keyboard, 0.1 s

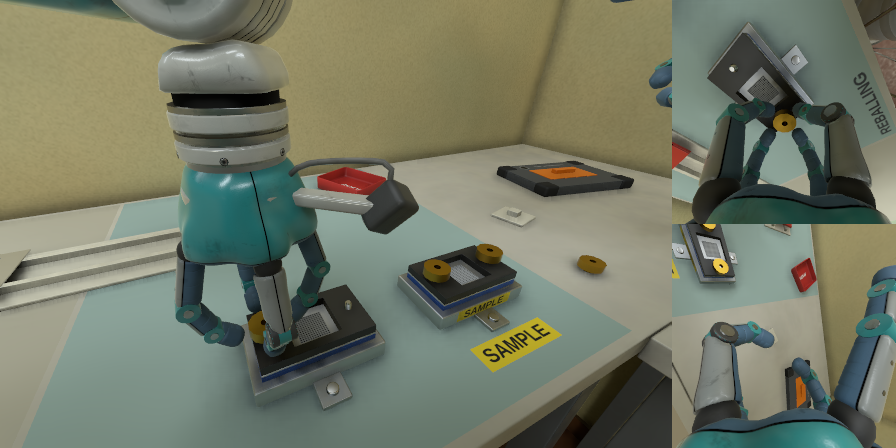R 301 23 301, -56 64 53, 50 -24 83, 31, tips 0 -23 112, 96 0 108, 0 22 111, -95 0 110. L -55 172 163, 0 100 0, 48 0 -88, 32, tips 0 22 123, 23 0 123, 0 -23 123, -22 0 123. Base. Head -6 29. Camera 220, 0 48 88, 100 0 0

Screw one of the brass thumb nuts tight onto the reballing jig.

L> q12 index 1 0 0
